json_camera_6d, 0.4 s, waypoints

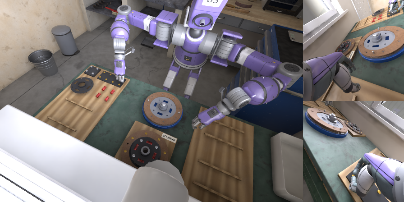R -188 -138 972, -8 59 80, 1 81 -59, 0, tips 17 35 106, 19 56 108, 6 44 69, -10 40 61. L 246 117 754, -7 59 80, 93 -25 27, 43, tips 14 -18 124, 23 -75 126, 6 -76 126, -10 -40 66. Base. Camera 730, 7 -59 -80
{"right": {"position": [-0.188, -0.138, 0.972], "rotation": [0.997, 0.039, 0.066, 0.008, 0.807, -0.591], "gripper": 0.000, "thumb": [0.017, 0.035, 0.106], "index": [0.019, 0.056, 0.108], "middle": [0.006, 0.044, 0.069], "ring": [-0.010, 0.040, 0.061]}, "left": {"position": [0.246, 0.117, 0.754], "rotation": [-0.360, -0.766, 0.532, 0.930, -0.252, 0.267], "gripper": 0.043, "thumb": [0.014, -0.018, 0.124], "index": [0.023, -0.075, 0.126], "middle": [0.006, -0.076, 0.126], "ring": [-0.010, -0.040, 0.066]}, "base": [0.000, 0.000, 0.000]}

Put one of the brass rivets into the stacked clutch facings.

{"right": {"position": [-0.175, -0.156, 0.934], "rotation": [0.997, 0.050, 0.050, -0.010, 0.809, -0.588], "gripper": 0.000, "thumb": [0.017, 0.037, 0.105], "index": [0.019, 0.054, 0.107], "middle": [0.006, 0.044, 0.066], "ring": [-0.010, 0.041, 0.059]}, "left": {"position": [0.246, 0.117, 0.755], "rotation": [-0.360, -0.766, 0.532, 0.930, -0.252, 0.268], "gripper": 0.043, "thumb": [0.014, -0.018, 0.124], "index": [0.023, -0.076, 0.126], "middle": [0.006, -0.076, 0.126], "ring": [-0.010, -0.040, 0.066]}, "base": [0.000, 0.000, 0.000]}
